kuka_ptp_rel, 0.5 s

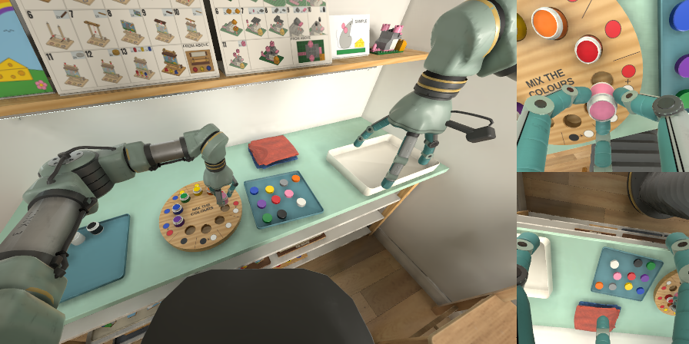R joints 110 57 -82 109 -125 141 91, 423 -307 1114, 0 0 -100, 0 100 0, 142, tips 0 -82 147, 71 41 147, -71 41 147. L joints 81 29 -87 96 -133 109 -26, 510 120 872, 0 0 -100, 53 -85 0, 28, tips 0 22 146, 20 -11 146, -19 -11 146. Torso joints 342. Base. Camera 109 -2 1381, 72 -1 -69, -1 -100 0

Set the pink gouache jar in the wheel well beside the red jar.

L: PTP_REL {A1 -3.79, A2 -0.59, A3 -0.95, A4 -1.65, A5 -1.83, A6 -3.60, A7 0.97}
L: GRIP(13.8)
L: SET_index({index_x 1.0, index_y -0.3, index_z 0.8})
L: SET_middle({middle_x -1.8, middle_y 0.2, middle_z 1.3})
